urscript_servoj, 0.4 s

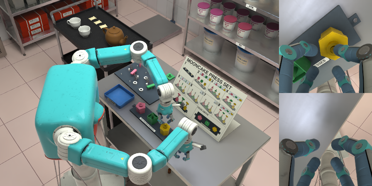R joints 84 45 -72 77 -88 90 27, 547 -205 103, -1 0 -100, -93 -36 1, 27, tips 0 -20 123, 20 0 123, 0 20 123, -20 0 123. L joints 98 27 -85 80 -81 79 27, 485 21 102, 3 -2 -100, 71 -70 4, 34, tips 0 24 123, 23 0 122, 0 -23 122, -23 0 122. Torso joints 425. Base. Camera 319 -1009 1339, 2 71 -71, 100 -4 -1
servoj([1.4690, 0.7918, -1.2527, 1.3395, -1.5314, 1.5740, 0.4703]) # right
rq_move(201) # right
set_thumb([0.000, -0.020, 0.123]) # right
set_index([0.020, 0.000, 0.123]) # right
set_middle([0.000, 0.020, 0.123]) # right
set_ring([-0.020, 0.000, 0.123]) # right
servoj([1.7128, 0.4753, -1.4840, 1.3982, -1.4092, 1.3775, 0.4670]) # left
rq_move(187) # left
set_thumb([0.000, 0.024, 0.123]) # left
set_index([0.023, 0.000, 0.122]) # left
set_middle([0.000, -0.023, 0.122]) # left
set_ring([-0.023, 0.000, 0.122]) # left
set_torso([0.425])
set_base([0.000, 0.000, 0.0000])

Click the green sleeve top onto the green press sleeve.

servoj([1.4686, 0.7926, -1.2526, 1.3403, -1.5315, 1.5736, 0.4702]) # right
servoj([1.6601, 0.7472, -1.4908, 1.6629, -1.4265, 1.3670, 0.4509]) # left
rq_move(176) # left
set_thumb([0.000, 0.026, 0.123]) # left
set_index([0.026, 0.000, 0.123]) # left
set_middle([0.000, -0.025, 0.123]) # left
set_ring([-0.026, 0.000, 0.123]) # left
set_base([0.000, 0.000, 0.0005])
